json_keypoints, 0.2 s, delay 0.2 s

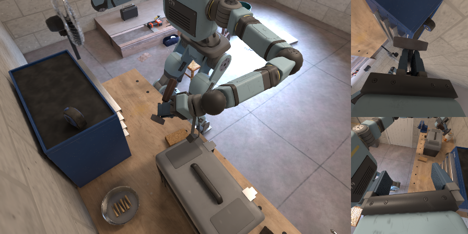R 448 -35 559, -18 92 -36, 95 26 19, 94. L 659 575 373, 62 -67 -41, 53 -3 85, 12. Camera 902 957 924, -37 -48 -79, -79 61 0
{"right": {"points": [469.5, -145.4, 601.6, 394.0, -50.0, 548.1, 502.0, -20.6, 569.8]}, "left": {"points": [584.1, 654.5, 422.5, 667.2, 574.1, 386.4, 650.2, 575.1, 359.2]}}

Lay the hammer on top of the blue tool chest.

{"right": {"points": [469.1, -145.9, 601.9, 393.7, -50.5, 548.5, 501.7, -21.1, 570.2]}, "left": {"points": [640.3, 565.1, 455.9, 703.1, 478.5, 400.5, 696.0, 486.6, 383.6]}}
